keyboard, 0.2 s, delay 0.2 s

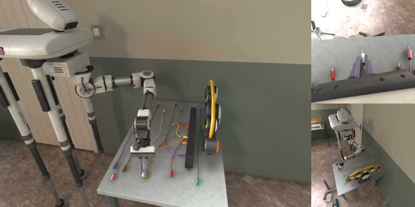R -78 707 587, -1 86 -51, -100 0 3, 11. Base. Camera 1517, -2 50 86, 100 3 0

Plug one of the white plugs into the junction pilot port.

> d16 r4 w18 q8 x11
